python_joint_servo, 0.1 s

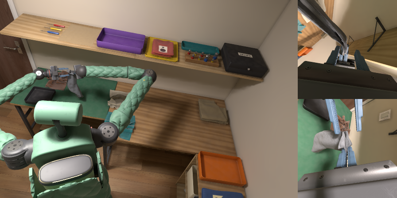R joints 108 51 -102 124 53 -58 -13, 779 -119 409, 74 26 -62, 63 6 78, 5. L joints 73 40 -71 105 131 -28 74, 789 -58 414, 10 -99 -12, 57 -4 82, 44. Torso joints 698. Base. Camera -576 -111 1547, 60 -33 -73, -34 -93 15
right.servo_j([1.888, 0.882, -1.777, 2.171, 0.927, -1.019, -0.221])
right.gripper.move(0.005)
left.servo_j([1.281, 0.699, -1.232, 1.834, 2.285, -0.497, 1.285])
left.gripper.move(0.044)
torso.move(0.698)
base.move(0.000, 0.000, 0.000)

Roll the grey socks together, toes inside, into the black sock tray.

right.servo_j([1.871, 0.881, -1.775, 2.192, 0.833, -1.039, -0.170])
right.gripper.move(0.003)
left.servo_j([1.283, 0.706, -1.235, 1.834, 2.303, -0.497, 1.325])
